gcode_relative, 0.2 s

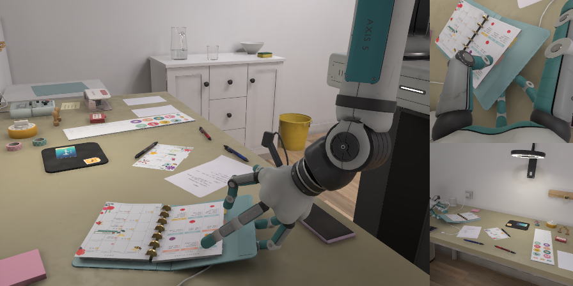R 485 95 55, 35 -59 -72, -55 50 -67, 60, tips 0 -38 147, 113 -37 129, 22 30 147, -23 32 147, -113 -37 129. Camera 774 603 418, -38 -85 -35, -91 41 1

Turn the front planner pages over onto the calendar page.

G91 G1 X0.2 Y0.4 Z-0.1 A0.0 B0.0 C0.0 S59.9
M100 (ring) -1.1 -0.3 -0.8
